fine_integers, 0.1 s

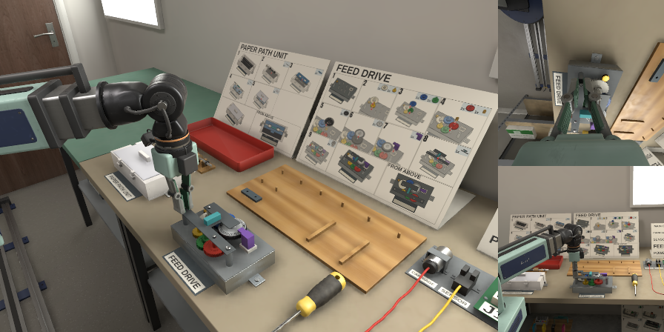R 459 -293 89, 0 0 -100, 99 14 0, 8. Base. Camera 203 -847 512, 54 68 -50, 77 -63 -4
45948,-29304,8928,-20521,-23740,-51,775,0,0,0

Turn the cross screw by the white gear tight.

46024,-29418,8930,-26761,-16502,45,0,-2,11,-2
